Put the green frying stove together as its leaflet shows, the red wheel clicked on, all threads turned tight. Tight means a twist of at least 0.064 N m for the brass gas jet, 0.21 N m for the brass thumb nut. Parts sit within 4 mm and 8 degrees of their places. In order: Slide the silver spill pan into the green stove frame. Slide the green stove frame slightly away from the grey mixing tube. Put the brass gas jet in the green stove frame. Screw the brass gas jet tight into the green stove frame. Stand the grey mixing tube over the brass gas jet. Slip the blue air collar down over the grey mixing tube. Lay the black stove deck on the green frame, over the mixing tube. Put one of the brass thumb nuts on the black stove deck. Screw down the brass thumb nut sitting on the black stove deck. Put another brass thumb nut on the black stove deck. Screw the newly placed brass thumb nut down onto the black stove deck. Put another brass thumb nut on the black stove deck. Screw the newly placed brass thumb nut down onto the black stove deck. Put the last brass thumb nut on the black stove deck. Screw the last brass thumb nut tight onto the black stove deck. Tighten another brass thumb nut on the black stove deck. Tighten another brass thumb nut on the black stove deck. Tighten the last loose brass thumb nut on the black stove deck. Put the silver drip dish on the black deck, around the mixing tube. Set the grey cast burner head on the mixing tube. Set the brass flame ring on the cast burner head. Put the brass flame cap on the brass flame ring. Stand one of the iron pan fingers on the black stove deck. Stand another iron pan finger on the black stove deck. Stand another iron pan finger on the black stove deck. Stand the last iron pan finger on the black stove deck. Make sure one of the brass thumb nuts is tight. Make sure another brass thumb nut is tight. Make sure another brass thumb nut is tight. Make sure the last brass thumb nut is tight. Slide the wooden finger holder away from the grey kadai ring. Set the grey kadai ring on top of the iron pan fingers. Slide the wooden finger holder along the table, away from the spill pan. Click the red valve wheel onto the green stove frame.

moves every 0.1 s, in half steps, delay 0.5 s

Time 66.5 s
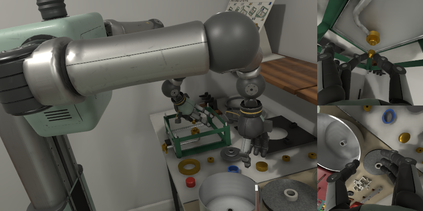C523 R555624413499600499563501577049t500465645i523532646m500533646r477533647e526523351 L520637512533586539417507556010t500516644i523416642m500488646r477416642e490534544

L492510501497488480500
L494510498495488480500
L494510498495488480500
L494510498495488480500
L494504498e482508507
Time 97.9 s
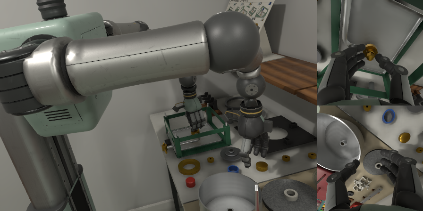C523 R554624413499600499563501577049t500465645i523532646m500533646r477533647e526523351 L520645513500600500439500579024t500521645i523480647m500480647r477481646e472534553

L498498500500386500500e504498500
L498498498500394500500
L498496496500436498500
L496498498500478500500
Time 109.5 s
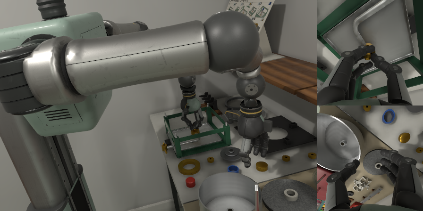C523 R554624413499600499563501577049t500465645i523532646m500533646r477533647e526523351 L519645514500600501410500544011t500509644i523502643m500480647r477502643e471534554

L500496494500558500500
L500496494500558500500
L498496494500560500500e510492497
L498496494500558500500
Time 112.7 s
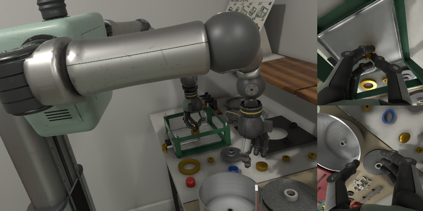C523 R555624413499600500563501577049t500465645i523532646m500533646r477533647e526523351 L521645512500600500592500460011t500510645i523502643m500481647r477502643e474531553

L492496503502554500500e506494498
L492496503502554500500e504492500
L492498503502554500500e506496498
L494498502500550500500
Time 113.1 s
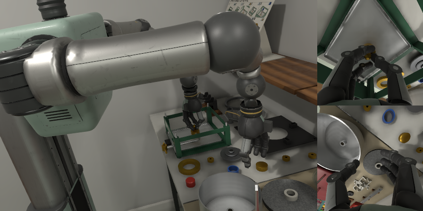C523 R554624413499600500563501577049t500465645i523532646m500533646r477533647e526523351 L521645512500600500568500427011t500510645i523502643m500481647r477502643e474531553

L494496502500532500500
hold
hold
L494496502502514500500
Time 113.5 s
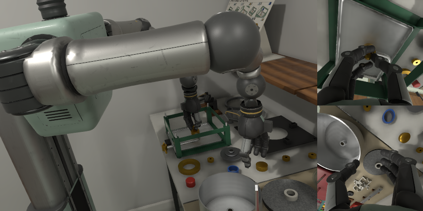C523 R554624413499600500563501577049t500465645i523532646m500533646r477533647e526523351 L520645512500600500538500408011t500510645i523502643m500481647r477502643e475531552

L494498504502528500500
L494498504500534502500
L494496504500532502500
L496496502502520500500
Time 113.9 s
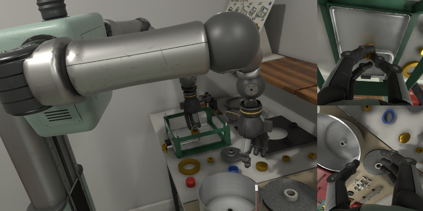C523 R554624413499600500563501577049t500465645i523532646m500533646r477533647e526523351 L520645512500600500520499402011t500510645i523502643m500481647r477502643e475530553

L496498502502508500500
hold
hold
L498498498
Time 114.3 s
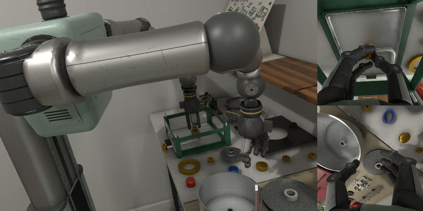C523 R554624413499600500563501577049t500465645i523532646m500533646r477533647e526523351 L520645512500600499497499400011t500510645i523502643m500481647r477502643e475530553

hold
hold
hold
L498498498
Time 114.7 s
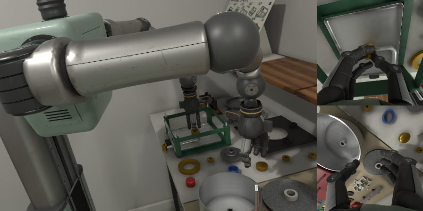C523 R554624413499600500563501577049t500465645i523532646m500533646r477533647e526523351 L520645512500600500494500400011t500510645i523502643m500481647r477502643e475530552

hold
Lt500486494m500517494
hold
Lt500490496m500512496
L498496502t500497499m500504499
L496496504t500501500m500499500
Li500499500r500499500
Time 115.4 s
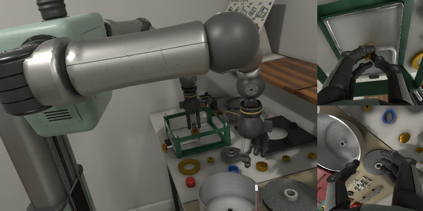C523 R554624413499600500563501577049t500465645i523532646m500533646r477533647e526523351 L520645511500600500494500400011t500509645i523502643m500480647r477502643e475530552

L496498502t500500499i500498500r500498500
Lt500500499m500498500
Lt500502499i500496501m500496500r500496501
Lt500506499i500488502m500493500r500488502
Lt500511499i500483503m500491500r500483503
Lt500512499i500483503m500494500r500483503
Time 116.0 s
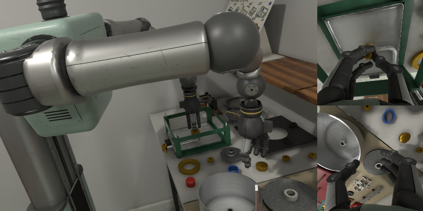C523 R555624413499600500563501577049t500465645i523532646m500533646r477533647e526523351 L520645512500600500494500400015t500512646i523502643m500480647r477501643e475530553

Lt500506500i500488502m500498499r500488502
Li500493501m500501499
Lt500499500m500503499
L498498500m500503500r500498500
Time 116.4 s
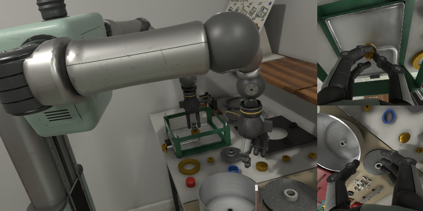C523 R554624413499600499563501577049t500465645i523532646m500533646r477533647e526523351 L520645512500600500494500400023t500516645i523495644m500475647r477495644e475530553

L498498502m500503500
L498498502m500503500
L498492502m500503500
L498470502m500503500
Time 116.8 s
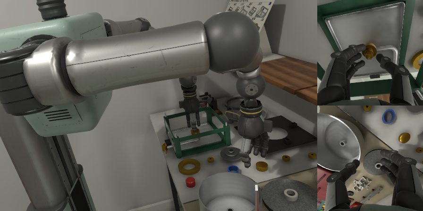C523 R554624413499600500563501577049t500465645i523532646m500533646r477533647e526523351 L520645512500600500494500400034t500523645i523480646m500472646r477480647e475530553

L498454500m500503500
L498466498
Lm500502500
hold
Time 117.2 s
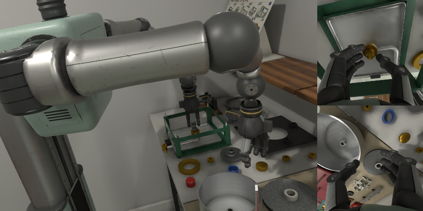C523 R554624413499600500563501577049t500465645i523532646m500533646r477533647e526523351 L520645513500600500494500400030t500523645i523480646m500475646r477479646e474530553

hold
L523484509500496496500t500502500i500497500m500498500r500497500
L549468519501494490500t500506500i500493500m500494500r500494500
L570464531503490486500t500509500i500490500m500490500r500491500
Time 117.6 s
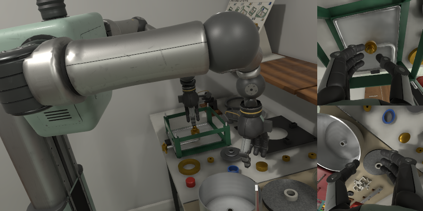C523 R554624413499600500563501577049t500465645i523532646m500533646r477533647e526523351 L520639513500600500494500400027t500523645i523480646m500478646r477479647e471529554

L583466543503488486500t500508500r500492500
L589470548503488486500
L590478550503490484500m500498500
L590486552501490484500e527492490
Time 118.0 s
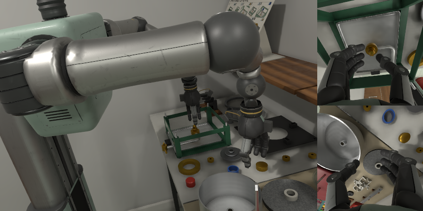C523 R554624413499600499563501577049t500465645i523532646m500533646r477533647e526523351 L525636515503600500496500400029t500524645i523477646m500477646r477477647e471528554

L586498552501488484500
L586512552501486482500
L573528547501486482500
L550540533499490484500
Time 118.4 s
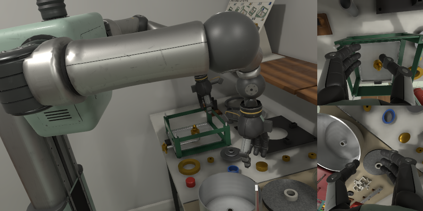C523 R555624413499600500563501577049t500465645i523532646m500533646r477533647e526523351 L545630526514599503505502400045t500532645i523470646m500469646r477469647e474527553

L525544516499494488500
L506528506
hold
hold
